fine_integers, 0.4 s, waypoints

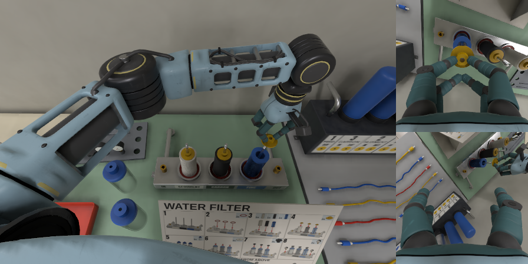R 375 -436 1254, 12 47 -88, 34 81 48, 112, tips 19 -66 131, 19 66 131, -19 66 131, -19 -66 131. L 445 -112 1084, 0 0 -100, -45 89 0, 15, tips 19 16 131, 19 -15 131, -19 -6 127, -19 6 128. Base. Head 13 56. Camera 123 12 1502, 55 13 -83, 22 -98 0
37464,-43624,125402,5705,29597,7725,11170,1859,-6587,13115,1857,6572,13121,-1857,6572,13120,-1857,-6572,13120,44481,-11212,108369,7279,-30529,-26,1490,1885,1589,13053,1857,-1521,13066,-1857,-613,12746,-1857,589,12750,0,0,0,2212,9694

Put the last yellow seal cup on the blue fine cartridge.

37467,-43619,125399,5709,29598,7714,11170,1859,-6583,13116,1857,6567,13123,-1857,6567,13123,-1857,-6567,13123,44545,-11215,105687,7281,-30522,-32,30,1885,489,12651,1857,129,12364,-1857,70,12459,-1857,-115,12439,-19,-7,0,2226,9686
